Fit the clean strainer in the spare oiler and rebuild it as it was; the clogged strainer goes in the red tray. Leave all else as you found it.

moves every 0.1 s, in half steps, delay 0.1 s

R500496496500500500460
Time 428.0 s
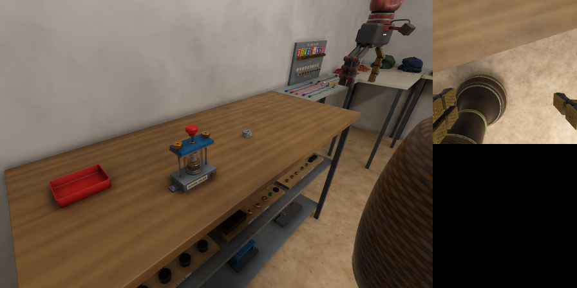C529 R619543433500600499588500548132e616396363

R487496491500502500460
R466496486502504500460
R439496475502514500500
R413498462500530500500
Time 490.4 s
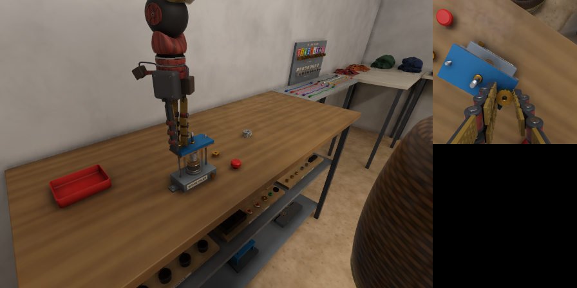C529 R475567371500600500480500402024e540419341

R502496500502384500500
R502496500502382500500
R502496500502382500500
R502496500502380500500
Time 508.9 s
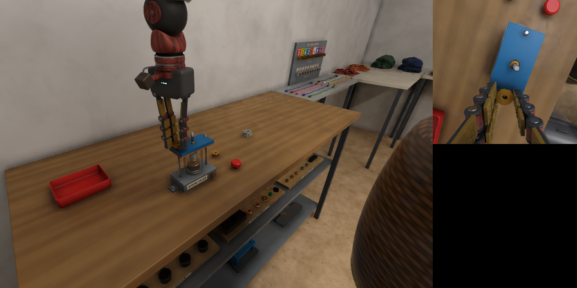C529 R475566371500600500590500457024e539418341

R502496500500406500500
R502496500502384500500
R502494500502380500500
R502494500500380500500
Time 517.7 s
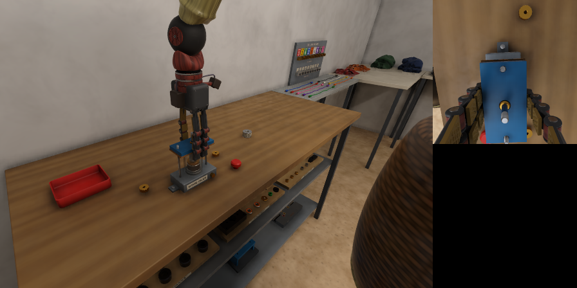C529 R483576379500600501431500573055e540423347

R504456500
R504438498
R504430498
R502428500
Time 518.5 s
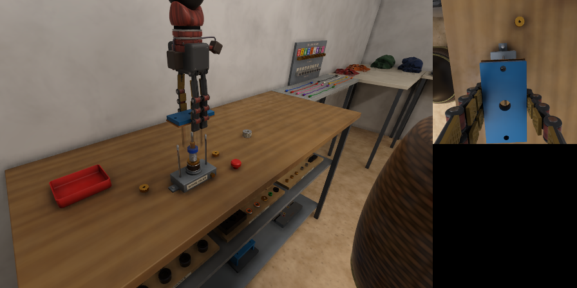C529 R483553379500600501431499573055e549410342

R504434500
R495442507
R482458520
R464490538
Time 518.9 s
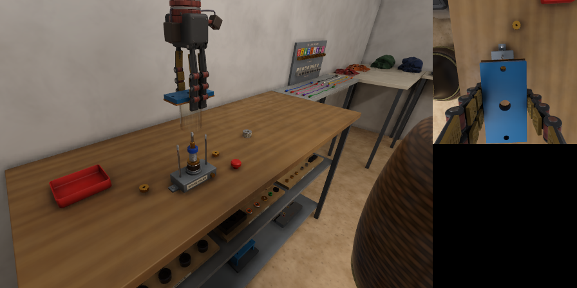C529 R482540380500600501431499572055e554404340

R448522557
R443554563
R445572559
R455586548
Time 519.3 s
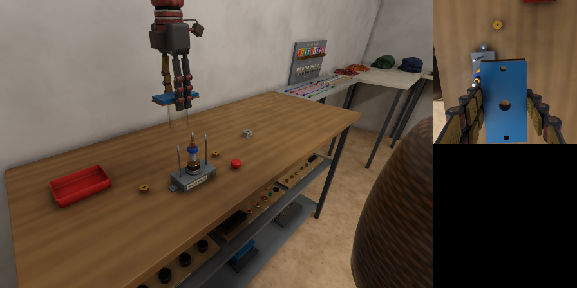C529 R470548393501600500431501572055e545413347

R466596538
R479602527
R488604518
R495586507
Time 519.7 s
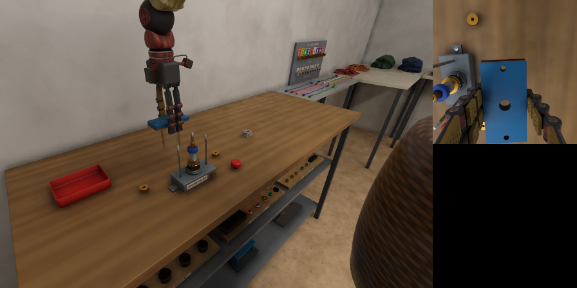C529 R463570400501600500431501573055e534432356

R500560500
R504534498
R506518497
Re485516512
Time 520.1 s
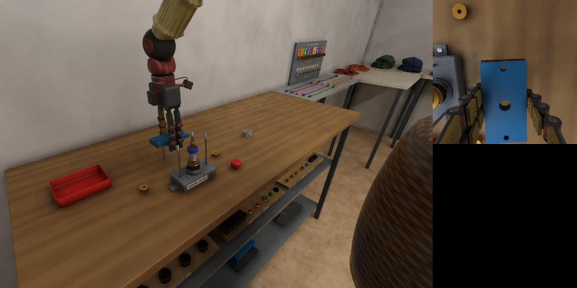C529 R463583401500600500431500573055e530442358

hold
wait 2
R502496498
R502498498
hold
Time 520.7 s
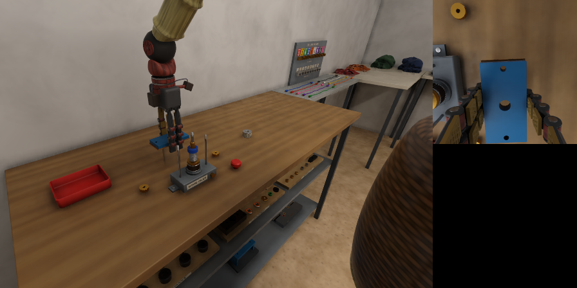C529 R462584401500600501431500573055e529442359

R504498500
hold
hold
R502494500
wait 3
R504496498500500500511
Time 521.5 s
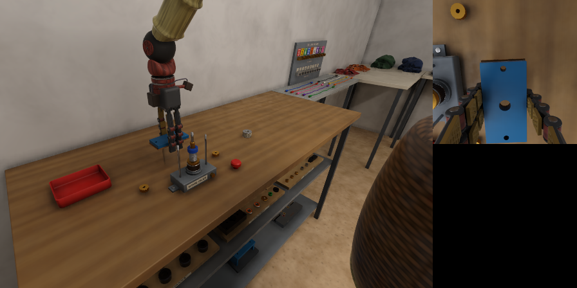C529 R462584401500600500431500573055e529442359

hold
hold
hold
hold
hold
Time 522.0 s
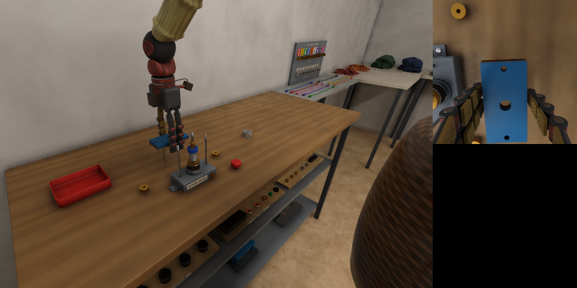C529 R462584401500600500431500573066e529442359

R502492500
R504482500
R504466500
R504448500
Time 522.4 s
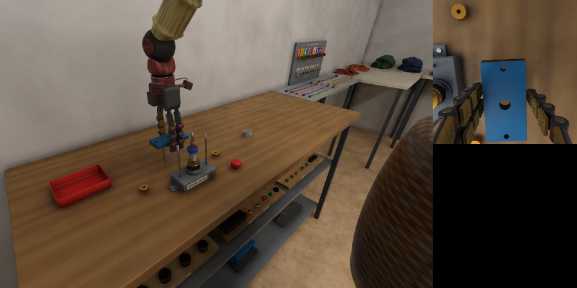C529 R462583401500600500431500573066e530442359

R507432495500500502484
R516414486
R531406470
R545412452
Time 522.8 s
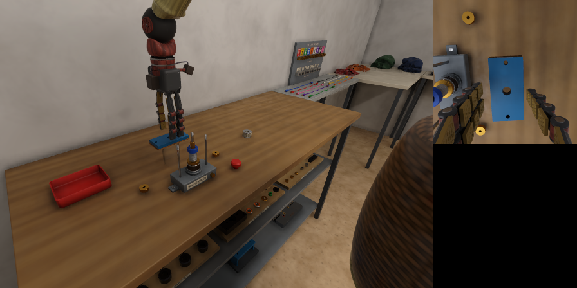C529 R464569400499600501431499573066e534431356

R557432441
R563462436
R561496440
R550528450
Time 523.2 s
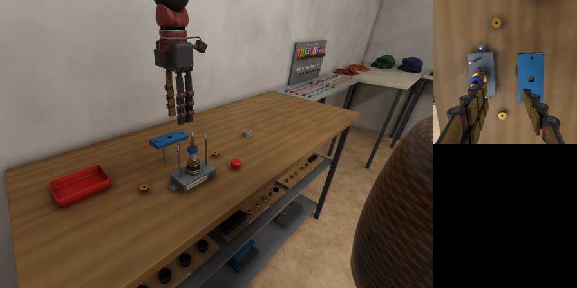C529 R475555388498600501431498573050e544415347

R538552461
R523568477498500498500
R515572488
R507562495
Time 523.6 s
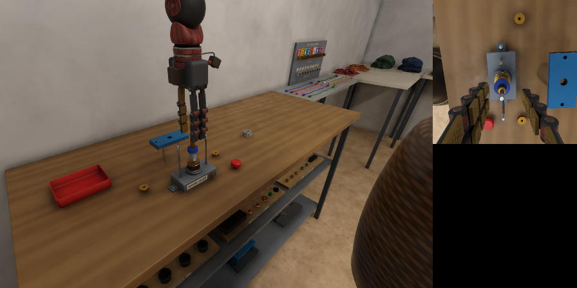C529 R483567380500600500431500572050e542418346

R504550498
R504544498
R504540498
R504530500
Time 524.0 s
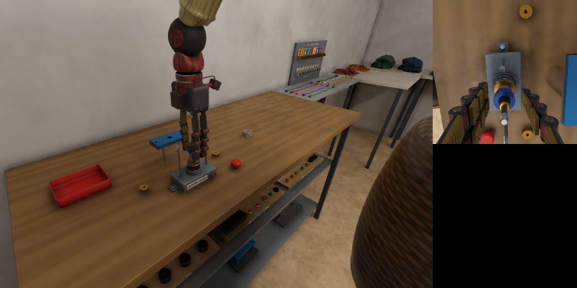C529 R483578379500600500431500573050e539424348

R502516500
R502506500
hold
hold
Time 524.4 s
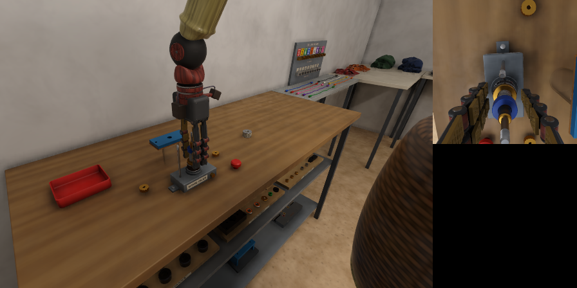C529 R483584379500600500431500573050e537427349

R504496500500500500476
hold
hold
hold
hold
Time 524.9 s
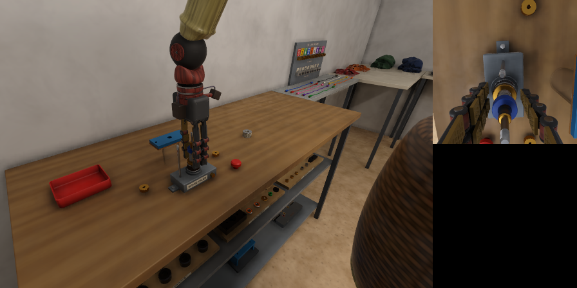C529 R483584379500600500431500573042e537428349

hold
hold
hold
hold
